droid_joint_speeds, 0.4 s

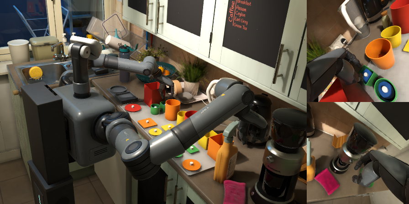R joints 103 132 -81 99 -89 82 -158, 402 -551 1215, 0 0 -100, 82 -57 0, 8, tips 17 29 123, 25 63 125, 6 44 75, -13 41 66. L joints 77 73 -76 99 89 -46 13, 666 208 1002, 0 -1 -100, -84 54 -1, 8, tips 16 -30 123, 25 -64 124, 6 -44 74, -13 -40 66. Torso joints 635. Base. Camera -444 -1088 1826, 55 70 -45, 80 -60 4

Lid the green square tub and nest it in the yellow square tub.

[0.00, -0.01, 0.01, 0.00, 0.00, 0.01, 0.00, 0.92, 0.000, 0.000, 0.000, 0.000, 0.000, 0.000, 0.000, 0.000, 0.000, 0.000, 0.000, 0.000, 0.25, -0.01, -0.05, 0.24, -0.14, -0.16, 0.48, 0.92, 0.000, 0.000, 0.000, 0.000, 0.000, 0.000, 0.000, 0.000, 0.000, 0.000, 0.000, 0.000, -0.002, 0.000, 0.000, 0.000]
